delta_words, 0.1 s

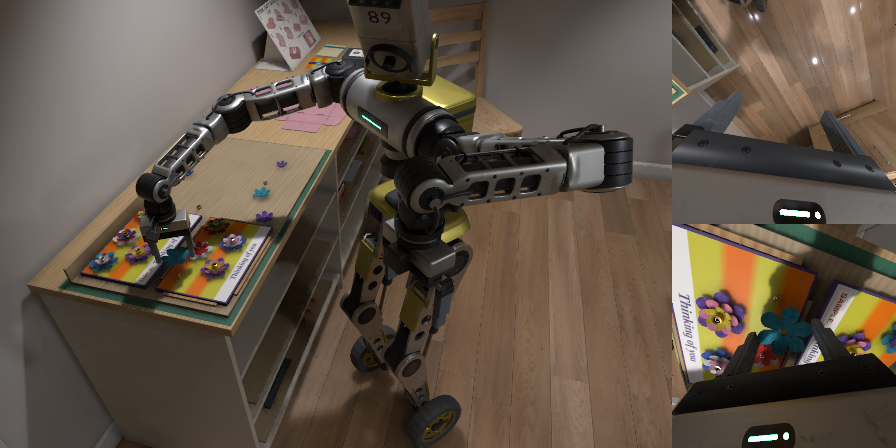R -451 874 969, 0 100 0, -97 0 -22, 73. L 96 600 554, 0 100 0, 52 0 -86, 110. Base. Camera 949, -3 63 77, 100 4 0

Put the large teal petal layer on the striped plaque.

R right 5 near 20 close 1 L right 0 B500500500
